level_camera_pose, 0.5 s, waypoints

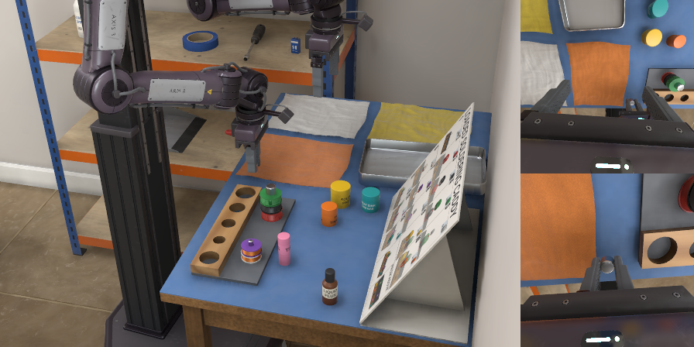R -54 921 1487, 0 100 0, -29 0 -96, 20. L 119 731 1530, 0 100 0, -37 0 -93, 110. Base. Camera 1755, -2 54 84, 100 4 0
R486730622500600500471500404020 L530683633500600500463500407110 B500500500

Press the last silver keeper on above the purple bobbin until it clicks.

R486714617500600500471500404000
